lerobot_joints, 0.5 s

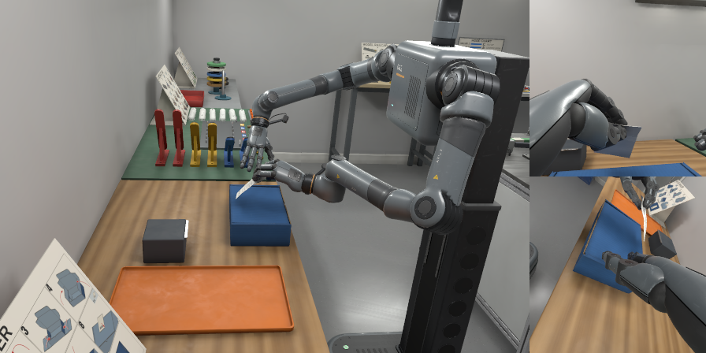R joints 15 72 -30 100 101 -58 -62, 494 -340 115, 1 -4 -100, 30 95 -4, 47, tips 72 87 86, 33 143 96, 6 157 97, -22 148 93. L joints 14 28 -60 110 112 45 -55, 506 -84 174, 65 -61 -45, -68 -21 -70, 0, tips 17 -44 123, 24 -55 124, 6 -65 124, -15 -70 121. Torso joints 769. Base. Camera 665 1212 693, -12 -92 -37, -99 10 5
{"right_j1.pos": 14.7, "right_j2.pos": 72.0, "right_j3.pos": -30.0, "right_j4.pos": 99.8, "right_j5.pos": 100.8, "right_j6.pos": -57.5, "right_j7.pos": -61.8, "right_grip.pos": 49, "right_thumb_x.pos": 71.6, "right_thumb_y.pos": 86.6, "right_thumb_z.pos": 86.2, "right_index_x.pos": 33.4, "right_index_y.pos": 143.3, "right_index_z.pos": 96.1, "right_middle_x.pos": 5.6, "right_middle_y.pos": 156.7, "right_middle_z.pos": 97.0, "right_ring_x.pos": -22.3, "right_ring_y.pos": 147.6, "right_ring_z.pos": 93.1, "left_j1.pos": 13.7, "left_j2.pos": 27.8, "left_j3.pos": -59.9, "left_j4.pos": 110.5, "left_j5.pos": 111.7, "left_j6.pos": 44.5, "left_j7.pos": -55.0, "left_grip.pos": 0, "left_thumb_x.pos": 16.8, "left_thumb_y.pos": -43.8, "left_thumb_z.pos": 122.6, "left_index_x.pos": 24.2, "left_index_y.pos": -55.1, "left_index_z.pos": 124.3, "left_middle_x.pos": 5.6, "left_middle_y.pos": -65.3, "left_middle_z.pos": 123.8, "left_ring_x.pos": -14.6, "left_ring_y.pos": -70.0, "left_ring_z.pos": 120.5, "t1.pos": 768.7, "forward.pos": 0.0, "left.pos": 0.0, "turn_left.pos": 0.0}

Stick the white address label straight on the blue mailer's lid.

{"right_j1.pos": 14.7, "right_j2.pos": 72.0, "right_j3.pos": -30.0, "right_j4.pos": 99.9, "right_j5.pos": 100.8, "right_j6.pos": -57.5, "right_j7.pos": -61.8, "right_grip.pos": 49, "right_thumb_x.pos": 71.4, "right_thumb_y.pos": 86.8, "right_thumb_z.pos": 86.1, "right_index_x.pos": 33.7, "right_index_y.pos": 145.5, "right_index_z.pos": 92.3, "right_middle_x.pos": 5.6, "right_middle_y.pos": 156.4, "right_middle_z.pos": 97.5, "right_ring_x.pos": -22.0, "right_ring_y.pos": 147.5, "right_ring_z.pos": 93.0, "left_j1.pos": 12.8, "left_j2.pos": 27.1, "left_j3.pos": -61.1, "left_j4.pos": 108.0, "left_j5.pos": 107.8, "left_j6.pos": 44.6, "left_j7.pos": -51.6, "left_grip.pos": 0, "left_thumb_x.pos": 17.8, "left_thumb_y.pos": -43.9, "left_thumb_z.pos": 122.5, "left_index_x.pos": 24.2, "left_index_y.pos": -53.6, "left_index_z.pos": 123.7, "left_middle_x.pos": 5.6, "left_middle_y.pos": -65.6, "left_middle_z.pos": 123.8, "left_ring_x.pos": -14.8, "left_ring_y.pos": -70.3, "left_ring_z.pos": 120.6, "t1.pos": 768.6, "forward.pos": 0.0, "left.pos": 0.0, "turn_left.pos": 0.0}
